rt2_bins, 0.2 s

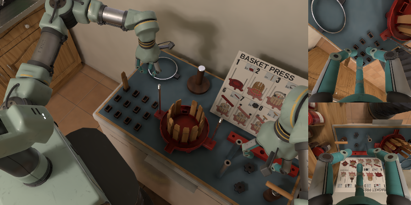R 487 -285 363, 0 0 -100, 23 97 0, 44, tips 0 -30 146, 26 15 146, -26 15 147. L 509 236 206, 1 0 -100, 8 -100 0, 22, tips 0 26 146, 13 -8 146, -13 -8 147. Base. Camera 141 -289 990, 31 42 -85, 78 -63 -3

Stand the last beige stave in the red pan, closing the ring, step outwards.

0 128 128 128 128 128 128 176 128 128 128 128 128 128 128 128 128 106 164 115 127 128 147 214 128 128 128 128 128 128 128 128 128 128 128 128
